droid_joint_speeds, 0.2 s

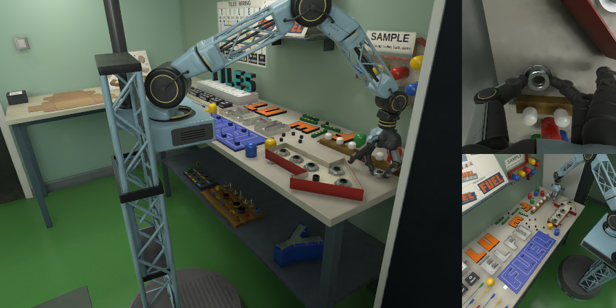R joints 26 58 10 82 -13 40 -111, 788 -267 29, 0 0 -100, -17 99 0, 42, tips 0 -34 175, 30 112 167, 0 31 178, -30 112 166. Torso joints 700. Camera -162 -1074 630, 34 84 -42, 92 -39 -4

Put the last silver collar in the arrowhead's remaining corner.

[0.01, -0.05, 0.01, 0.01, 0.00, 0.04, 0.00, 0.82, 0.000, 0.000, 0.000, 0.000, -0.023, 0.015, 0.000, -0.006, 0.003, 0.000, -0.023, 0.015, 0.000]
